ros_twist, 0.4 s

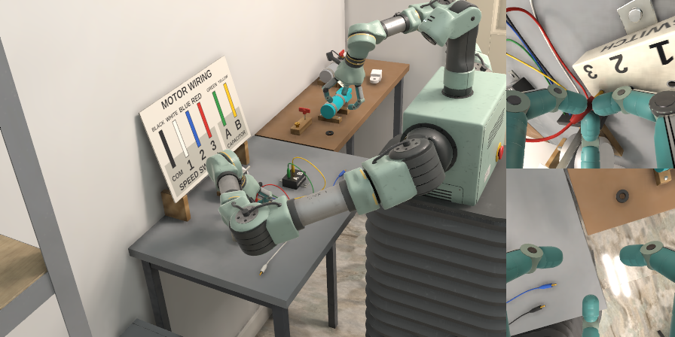R 464 -338 190, 33 -10 -94, -70 -69 -17, 60, tips 0 -37 139, 33 19 140, -33 19 139. L 534 104 46, 0 -53 -85, -1 85 -53, 8, tips 0 11 132, 11 -6 132, -10 -6 132. Base. Camera -302 1339 1076, 48 -71 -52, -86 -51 -9

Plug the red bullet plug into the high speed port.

right_twist: {linear: {x: 0.000, y: 0.000, z: 0.000}, angular: {x: 0.00, y: 0.00, z: 0.00}}
right_gripper: {position: 0.059}
right_thumb: {thumb_x: 0.000, thumb_y: 0.000, thumb_z: 0.000}
right_index: {index_x: 0.000, index_y: 0.000, index_z: 0.000}
right_middle: {middle_x: 0.000, middle_y: 0.000, middle_z: 0.000}
left_twist: {linear: {x: -0.002, y: 0.009, z: -0.003}, angular: {x: 0.25, y: 0.00, z: 0.00}}
left_gripper: {position: 0.000}
left_thumb: {thumb_x: 0.000, thumb_y: 0.000, thumb_z: 0.000}
left_index: {index_x: 0.000, index_y: 0.000, index_z: 0.000}
left_middle: {middle_x: 0.000, middle_y: 0.000, middle_z: 0.000}
cmd_vel: {linear: {x: 0.000, y: 0.000}, angular: {z: 0.000}}
